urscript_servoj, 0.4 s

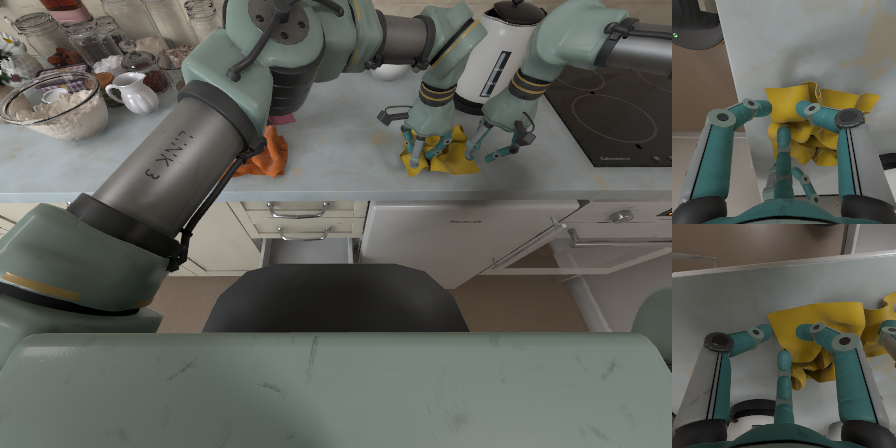R joints 107 51 -115 89 130 -92 7, 531 -343 961, 0 4 -100, 57 82 3, 32, tips 0 -24 147, 21 12 147, -21 12 147. L joints 102 -20 -113 51 -88 84 74, 522 -197 961, 4 -9 -99, 84 55 -2, 32, tips 0 24 146, 21 -12 146, -21 -12 147. Torso joints 366. Base. Head 0 60. Camera 93 -4 1384, 50 0 -87, 0 -100 0
servoj([1.8659, 0.8856, -2.0127, 1.5575, 2.2716, -1.6033, 0.1173]) # right
rq_move(197) # right
set_thumb([0.000, -0.024, 0.147]) # right
set_index([0.021, 0.012, 0.147]) # right
set_middle([-0.021, 0.012, 0.147]) # right
servoj([1.7812, -0.3500, -1.9722, 0.8875, -1.5371, 1.4719, 1.3001]) # left
rq_move(197) # left
set_thumb([0.000, 0.024, 0.146]) # left
set_index([0.021, -0.012, 0.146]) # left
set_middle([-0.021, -0.012, 0.147]) # left
set_torso([0.366])
set_base([0.000, 0.000, 0.0000])
set_head([-0.0020, 1.0459])

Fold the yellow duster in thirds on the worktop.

servoj([1.8039, 0.8821, -2.0111, 1.5682, 2.1870, -1.5403, 0.1190]) # right
set_thumb([0.000, -0.025, 0.146]) # right
set_index([0.021, 0.013, 0.147]) # right
servoj([1.7283, -0.3568, -1.9923, 0.8813, -1.5547, 1.4294, 1.3194]) # left
rq_move(196) # left
set_index([0.021, -0.012, 0.147]) # left
set_middle([-0.021, -0.013, 0.147]) # left
set_base([0.000, 0.000, -0.0003])
